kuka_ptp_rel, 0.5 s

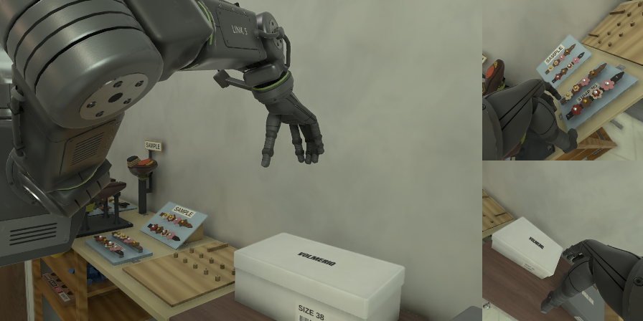R joints 36 121 -12 124 112 -64 26, 372 -372 419, 0 0 -100, 100 0 0, 81, tips 13 -10 103, 18 89 104, 3 90 105, -11 90 102, -24 88 86. L joints 83 115 -100 119 81 -38 6, 346 493 151, 0 0 -100, -100 1 0, 40, tips 12 -3 97, 13 -75 98, 6 -37 62, -8 -33 55, -18 -33 50. Torso joints 759. Base. Camera -104 -767 494, 68 72 -13, 73 -68 2

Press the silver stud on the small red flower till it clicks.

END
